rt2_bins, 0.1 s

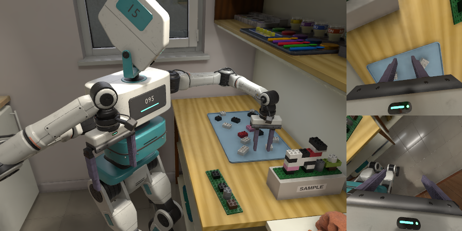R 278 -290 263, 0 0 -100, 0 -100 0, 128. L 476 402 68, 0 0 -100, -82 -57 0, 50. Base. Camera 822 -655 775, -58 68 -45, 77 64 -2

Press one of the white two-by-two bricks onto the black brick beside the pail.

0 128 128 128 128 128 128 0 128 148 127 129 128 123 155 128 128 128
